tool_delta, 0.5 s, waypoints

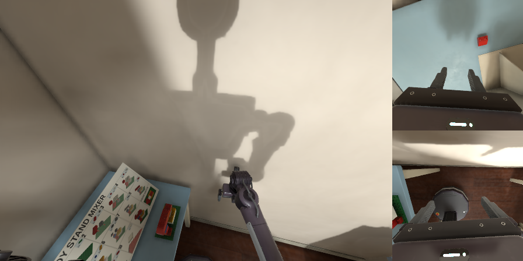R 179 724 269, 0 100 0, 99 0 -10, 110. L -536 734 -70, 1 100 1, 53 -1 85, 49. Base. Camera 872, 0 68 74, 100 0 0

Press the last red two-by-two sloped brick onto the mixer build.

R500500500500500500500 L572574578502501464500 B500500500
